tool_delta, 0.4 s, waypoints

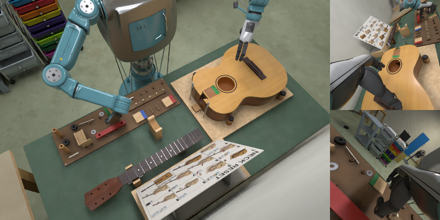R -248 1059 529, 0 100 0, -60 0 80, 33, tips 16 14 109, 16 80 109, 6 43 74. L 352 860 752, 0 100 0, 23 0 97, 96, tips 15 12 123, 21 -106 124, 4 -106 125. Base. Camera 1089, 0 89 45, 100 0 0

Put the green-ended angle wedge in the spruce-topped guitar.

R512528500500500501501t500500500i500500500m500500500 L501500500 B500500500
